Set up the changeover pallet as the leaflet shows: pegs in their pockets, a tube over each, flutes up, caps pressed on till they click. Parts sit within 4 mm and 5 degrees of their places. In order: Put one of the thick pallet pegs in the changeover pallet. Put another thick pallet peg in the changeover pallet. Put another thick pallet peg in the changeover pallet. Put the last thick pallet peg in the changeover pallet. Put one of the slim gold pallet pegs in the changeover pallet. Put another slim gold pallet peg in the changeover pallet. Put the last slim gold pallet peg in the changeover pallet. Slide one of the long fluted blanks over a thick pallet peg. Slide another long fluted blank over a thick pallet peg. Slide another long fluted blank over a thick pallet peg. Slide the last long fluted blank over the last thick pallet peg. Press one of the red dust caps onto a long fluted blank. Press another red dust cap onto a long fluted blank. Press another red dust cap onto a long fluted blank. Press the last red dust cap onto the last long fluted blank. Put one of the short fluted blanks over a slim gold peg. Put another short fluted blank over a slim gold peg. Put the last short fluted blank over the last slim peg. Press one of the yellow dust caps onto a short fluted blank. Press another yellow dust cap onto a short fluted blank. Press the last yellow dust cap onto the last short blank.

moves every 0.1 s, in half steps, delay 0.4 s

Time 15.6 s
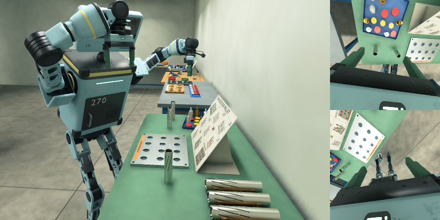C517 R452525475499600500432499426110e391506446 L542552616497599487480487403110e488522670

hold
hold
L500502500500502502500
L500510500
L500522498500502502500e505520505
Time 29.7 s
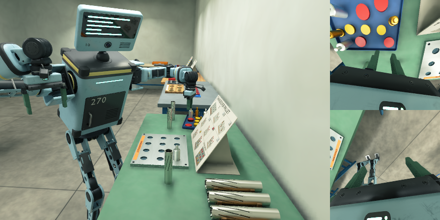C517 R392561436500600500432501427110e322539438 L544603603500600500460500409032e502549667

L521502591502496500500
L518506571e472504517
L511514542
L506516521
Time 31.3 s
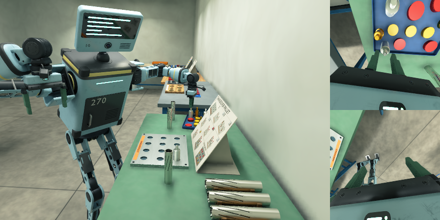C517 R392561436500600500432500427110e322540438 L550615635500600501463500407032e487549677

hold
L500500500500500500468
hold
hold
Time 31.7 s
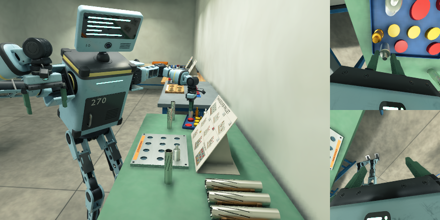C517 R392561436500600500432500427110e322540438 L550617635500600500463500407032e488549677

hold
hold
hold
L500472500
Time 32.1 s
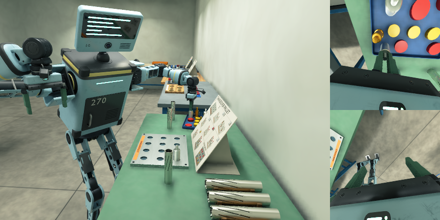C517 R392561436500600500432500427110e322540438 L550618635500600500463500407012e488549677

L497444494e491504505
L488436468e498506502
L477440439
L468460417500500500500
L463480407
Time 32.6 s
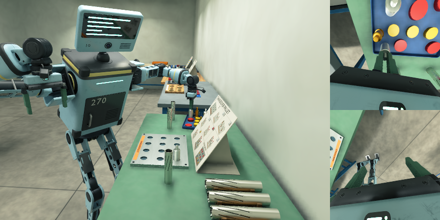C517 R392561436500600500432500427110e322540438 L550610634500600500463500407011e487549677

L462496403
L462502403
L462504403
R500500500 L462504403
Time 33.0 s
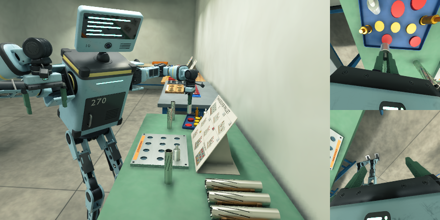C517 R392561436500600500432500427110e322540438 L543603618500600500463500407011e492549674

L461504405
L462504403
L462504403500500500500
L462504403e560502423
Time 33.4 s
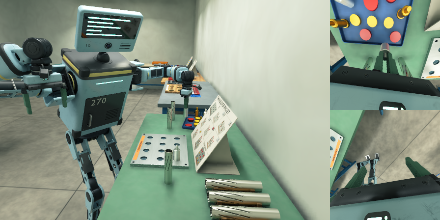C517 R392561436500600500432500427110e322540438 L535603596500600500463500407011e503550666

L462504403e557496414
Re500496502 L462504403
L462504403
L462502401
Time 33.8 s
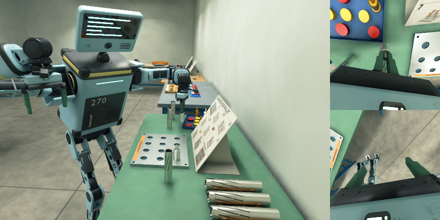C517 R392560436500600500432500427110e322539438 L526605571500600500463500407011e517551650

L462506403
L462504403
L462504403498500498500
L461504405
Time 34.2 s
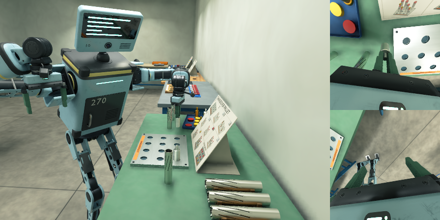C517 R392561436500600500432500427110e322539438 L517606549500600501463500407011e527551628

L461504405
L462504403
L464504403
L464504403
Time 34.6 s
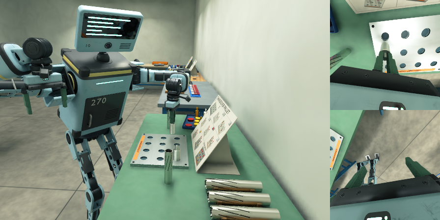C517 R392561436500600500432500427110e322539438 L509607530500600500463500407011e531552604

L466506413e473498410
L471508426
L480512449
L489520472
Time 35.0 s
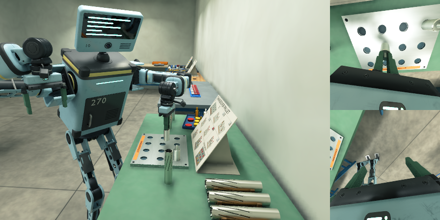C517 R392561436500600500432500427110e322539438 L501608508500600501463500407011e528554580

L497512490
hold
hold
hold
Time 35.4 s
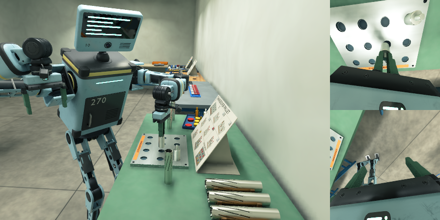C517 R392561436500600500432500427110e322539438 L496611496500600500463500407011e523555568

L502504498500500502500
L504510498
L504512498502500502500
L502512500
L500512500
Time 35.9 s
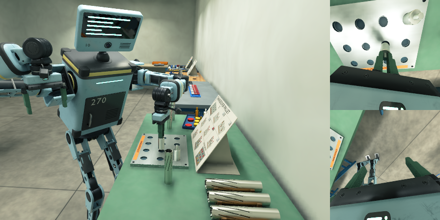C517 R392561436500600500432500427110e322539438 L496612496499600500463500407011e523556568

L500512500
L500510500
L500510500
L500506500
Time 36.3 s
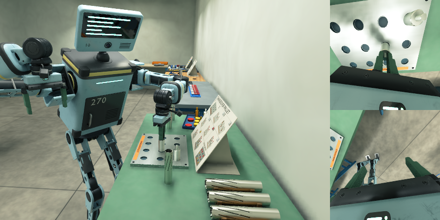C517 R392561436500600500432500427110e322539438 L497615496498600501463500407011e523557568

hold
hold
L500502500500500500513
hold
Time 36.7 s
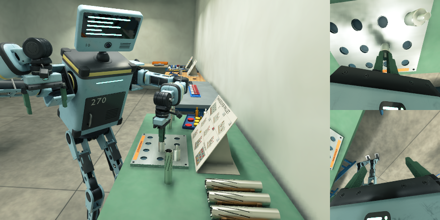C517 R392561436500600500432500427110e322539438 L497617496499600500463500407011e523558568

hold
hold
L500484500
L500456500
L510444517500500500508
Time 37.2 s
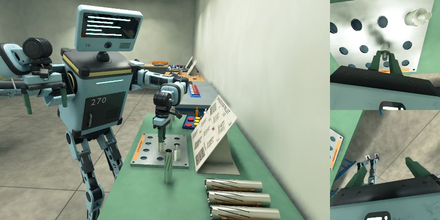C517 R392561436500600500432500427110e322539438 L497617496499600500463500407024e523559568

L530452550e525470555
L547468576e532476583
L556484589
L556496589
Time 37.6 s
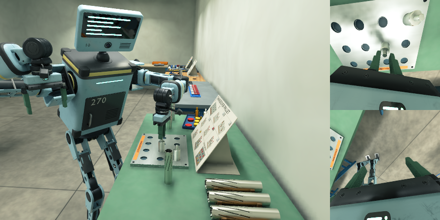C517 R392561436500600500432501427110e322539438 L498608499499600500463500407032e524555570

L556500589
L556498589
L557498592e502494599
L556498589e496492598
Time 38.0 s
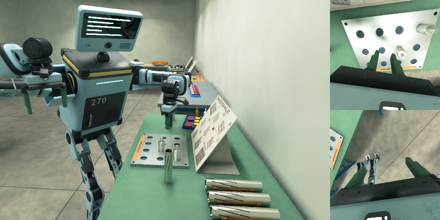C517 R392561436500600500432500427110e322539438 L511605518499600500463499407032e530552590

L556498589e490494600
L555498591
L557496592
L558498590
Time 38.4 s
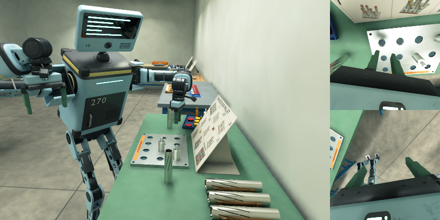C517 R392561436500600500432501427110e322539438 L522605536499600500463499407032e531552612

L556498589
L556498589
L558498590
L558498590
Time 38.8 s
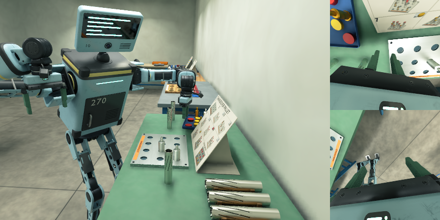C517 R392561436500600500432500427110e322539438 L534604557499600500463500407032e526551633

L557498592
L555498591
L556498589
L558498590
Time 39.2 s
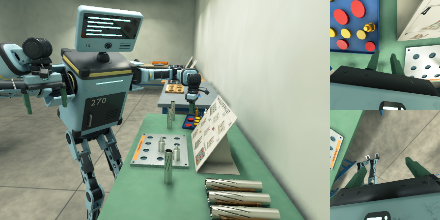C517 R392561436500600500432501427110e322539438 L547604577499600500463500407032e518551648

L558498590500500498500
L558498590
L558498590
L554500585
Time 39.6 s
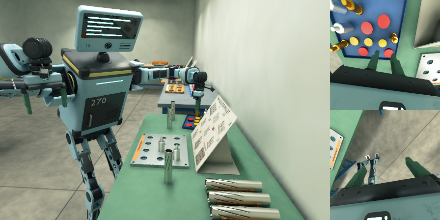C517 R392561436500600500432500427110e322539438 L559603597499600500463500407032e512551657

L549502578
L539506561
L524514537
L510516515
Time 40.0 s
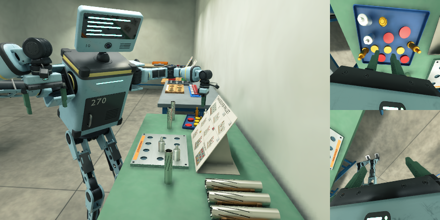C517 R392561436500600500432500427110e322539438 L573603619500600500463500407032e508550661

L503508504
hold
L500500500
hold
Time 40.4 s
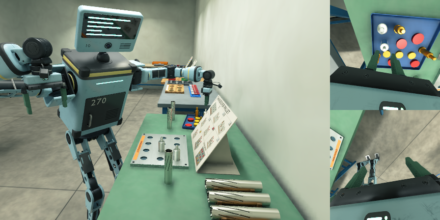C517 R392561436500600500432500427110e322539438 L577605627500600500463500407032e508550661

L500510500
L498528500
L496540502
L498544502
L500538500
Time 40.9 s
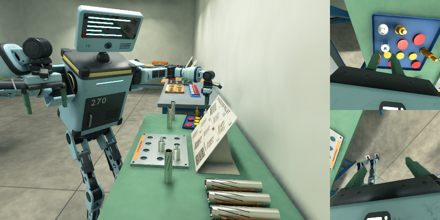C517 R392561436500600500432500427110e322539438 L577606627500600500463500407032e508550661

L500530500
L500518500
hold
hold
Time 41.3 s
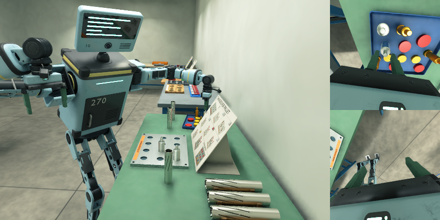C517 R392561436500600500432500427110e322539438 L577615627500600500463500407032e509551660

L500500500500500500468
hold
hold
hold
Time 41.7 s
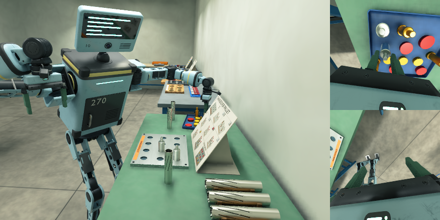C517 R392561436500600500432500427110e322539438 L577617627500600500463500407031e509551660

hold
hold
L497472496
L490448487
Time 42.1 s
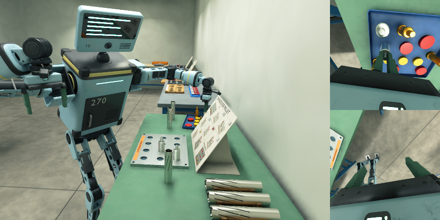C517 R392561436500600500432500427110e322539438 L577617627500600500463500407012e509551660

L466444464
L445454439
L435464426
L429472421
L429476421
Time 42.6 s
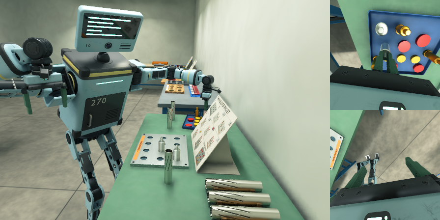C517 R392561436500600500432500427110e322539438 L574609623500600500463500407011e507550662

L429476421
L431478419
L434482417
L438486414
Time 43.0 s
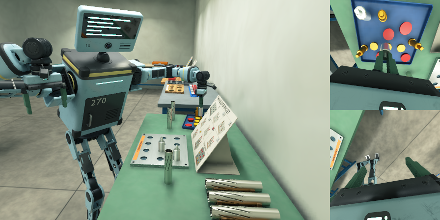C517 R392561436500600500432500427110e322539438 L561603608501600501463501407011e507549662

L440488410
L445494409e543504443
L449498407
L453502404
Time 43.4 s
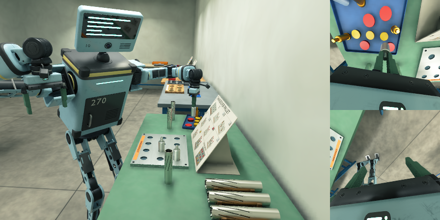C517 R392561436500600500432500427110e322539438 L544598587500600501463501407011e512551657

L457508404500500500500
L464512403
L468516399e533510407
L470520400e526508402
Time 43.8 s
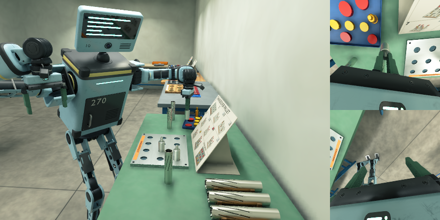C517 R392561436500600500432500427110e322539438 L534598569500600501463500407012e522552642

L472522400e518512399
L472524400e512514401
L472524402e504516398
L477522411498500498500e499512411
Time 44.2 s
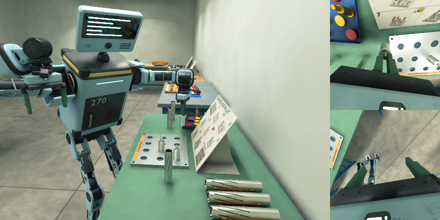C517 R392561436500600500432500427110e322539438 L526601547500600501463501407011e529555620

L479522421
L486524448
L493522473
L497514490
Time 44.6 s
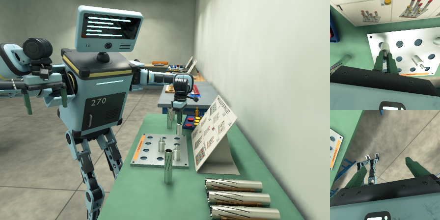C517 R392560436500600500432500427110e322539438 L520606525500600501463501407011e531558598

hold
hold
L504502500500500502500
L506508501500500504500
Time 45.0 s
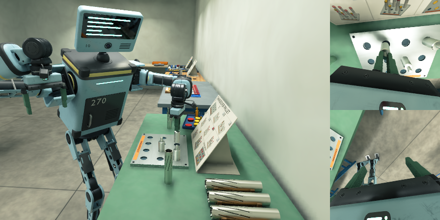C517 R392561436500600500432500427110e322539438 L517611515500600500463500407011e530560590

L504512500
L500512500
L500512500
L500512500
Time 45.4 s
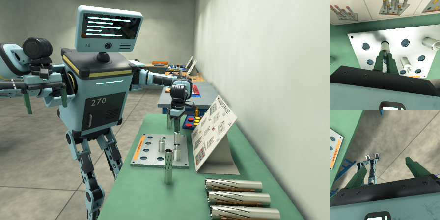C517 R392561436500600500432500427110e322539438 L518612515499600500463500407011e530561591

L500512502
L500510500
hold
L500504500
